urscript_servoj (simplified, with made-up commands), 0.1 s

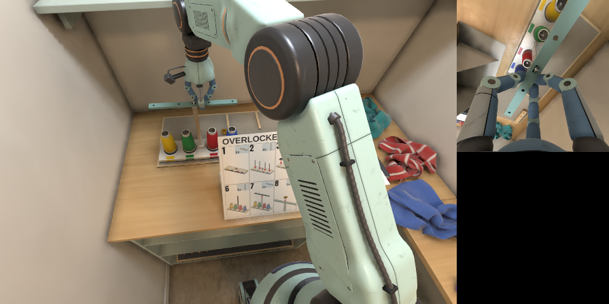R joints -21 37 63 0 75 22, 570 221 265, -1 3 -100, 100 -3 -1, 13, tips 0 -22 147, 10 6 144, -8 7 144. Torso joints 315. Base. Camera 41 201 707, 58 -7 -81, -12 -99 0
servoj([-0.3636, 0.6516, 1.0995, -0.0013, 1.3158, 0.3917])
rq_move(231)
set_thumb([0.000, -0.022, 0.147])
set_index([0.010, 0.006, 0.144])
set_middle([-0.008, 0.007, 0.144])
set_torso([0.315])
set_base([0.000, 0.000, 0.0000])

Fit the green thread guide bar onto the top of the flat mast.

servoj([-0.3635, 0.6527, 1.1057, -0.0013, 1.3085, 0.3920])
rq_move(255)
set_thumb([0.000, -0.005, 0.139])
set_index([0.010, -0.003, 0.141])
set_middle([-0.008, -0.004, 0.141])
set_base([0.000, 0.000, 0.0003])
